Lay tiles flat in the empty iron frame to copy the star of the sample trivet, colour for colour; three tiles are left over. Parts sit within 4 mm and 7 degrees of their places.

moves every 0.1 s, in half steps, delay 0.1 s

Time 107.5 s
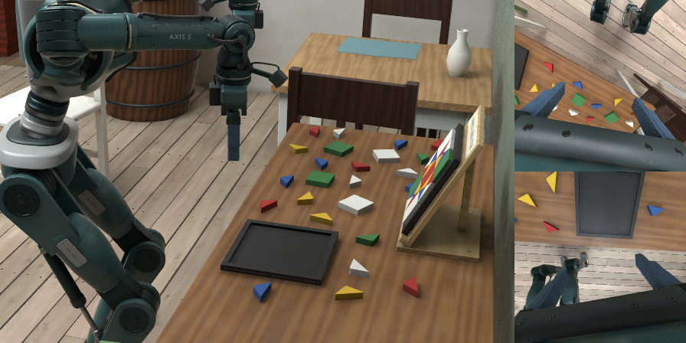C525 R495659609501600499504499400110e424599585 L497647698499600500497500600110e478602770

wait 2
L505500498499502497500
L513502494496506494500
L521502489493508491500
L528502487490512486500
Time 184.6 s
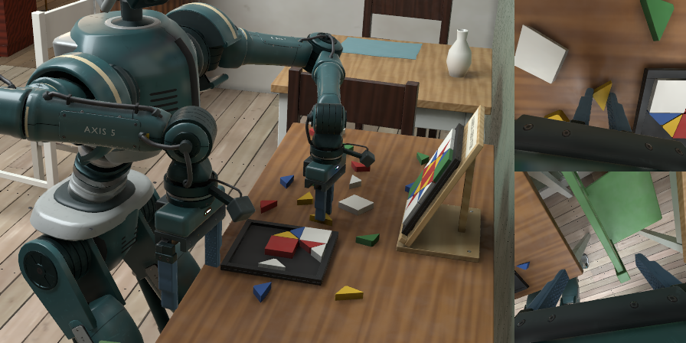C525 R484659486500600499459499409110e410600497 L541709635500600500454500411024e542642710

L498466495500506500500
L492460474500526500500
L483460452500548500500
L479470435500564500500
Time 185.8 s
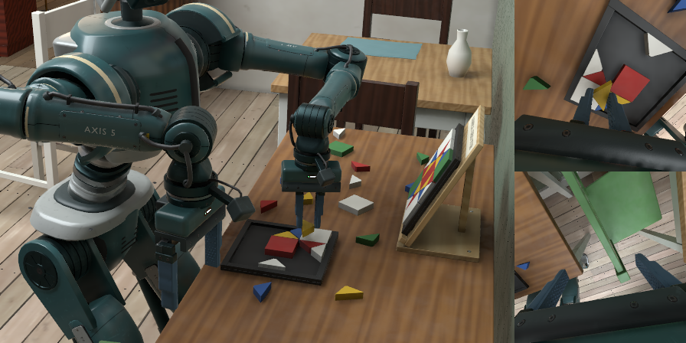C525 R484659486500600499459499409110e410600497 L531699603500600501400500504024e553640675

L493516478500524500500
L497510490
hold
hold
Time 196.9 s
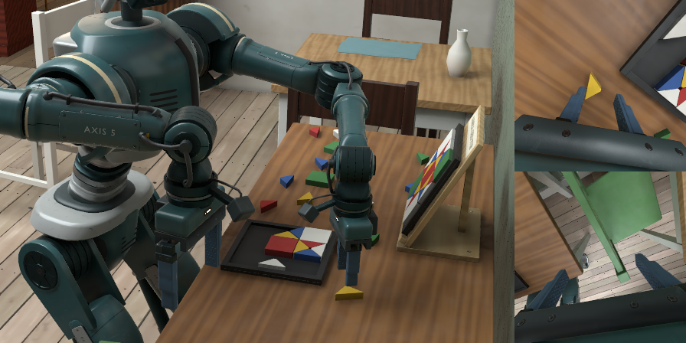C525 R484659486500600499459499409110e410600497 L547704566500600500484500599045e546639640

L500524487
L500520494
L501514498500500500481
L500508500
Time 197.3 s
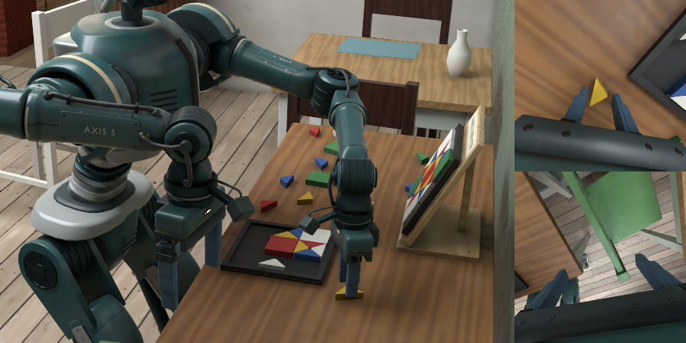C525 R484659486500600499459499409110e410600497 L547708563500600500485500599039e545641638

hold
hold
L500500500
L500498500
L500492500
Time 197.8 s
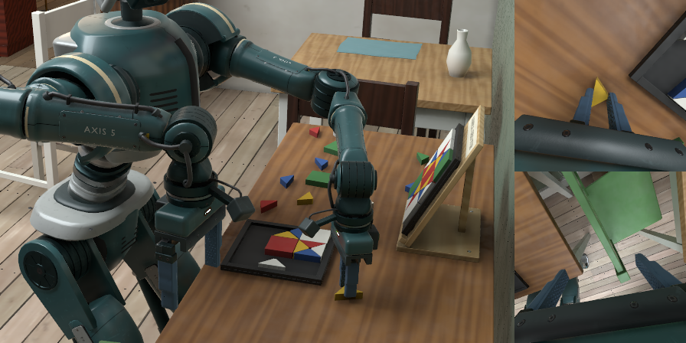C525 R484659486500600499459499409110e410600497 L547709563500600500485500599024e544641637

L499476502498498499500
L493460508498492499500
L467454533499472502500
L440458561501450503500
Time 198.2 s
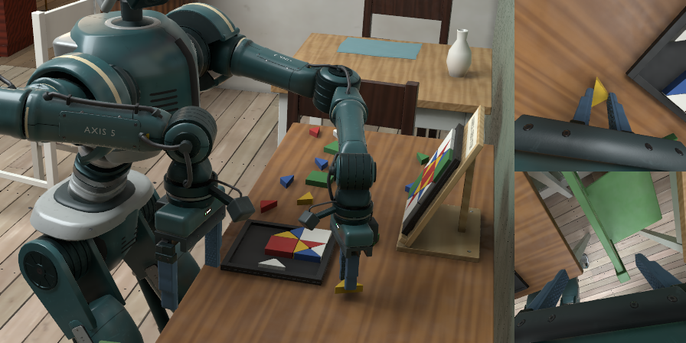C525 R485659486500600499459499409110e410600497 L547704564501600499483501598024e546639639

L422474580499432502500
L412490590499422502500
L407500592501420503500
L407504592501420503500
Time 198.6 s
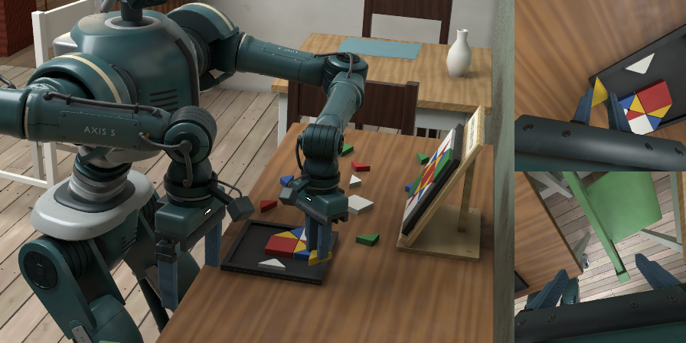C525 R484659486500600499459499409110e410600497 L531698580501600499441502581024e551637653

L410506589501424503500
L422510580501432503500
L444516556502452501500
L467518533502472501500
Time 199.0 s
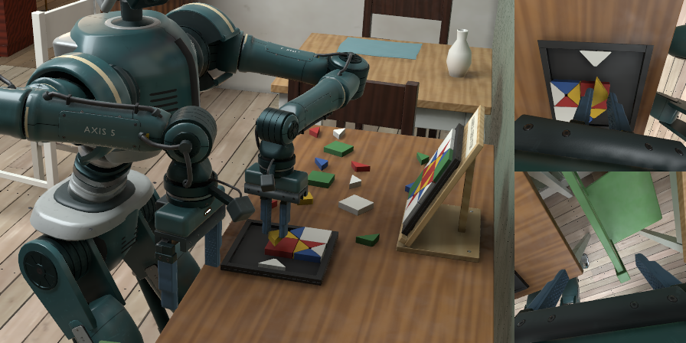C525 R484659486500600499459499409110e410600497 L513699598500600499407501538024e552640663

L486514514502488501500
hold
hold
hold
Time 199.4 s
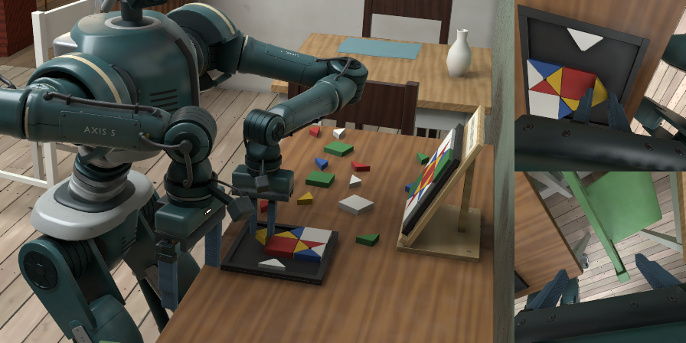C525 R484659486500600499459499409110e410600497 L509702603500600500403500526024e552643664

hold
L498502499500498500500
L496504501501498503500
L496506501
L497506501502498501500
L499508502
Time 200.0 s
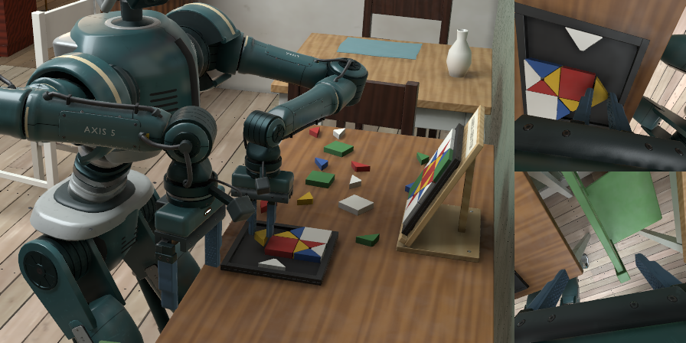C525 R484659486500600499459499409110e410600497 L508702603499600500403499525024e552644664

L500508500
L503506499
L503506499
L503508499
